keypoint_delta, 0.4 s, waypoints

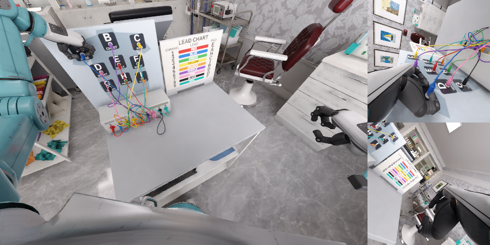R 408 311 231, 6 81 59, -15 -58 80, 13, tips 18 27 107, 18 67 107, 7 43 74. L -421 236 537, -24 86 45, -89 0 -47, 13, tips 19 -27 107, 18 -65 108, 6 -44 66. Base. Head 9 52. Camera 598, 0 79 62, 100 0 0

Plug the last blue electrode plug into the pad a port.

R500500500501503496499497503t500501500i500500500m500500500 L504502493504501502496501497t499500499i500499500m500500507 B500500500 E500500
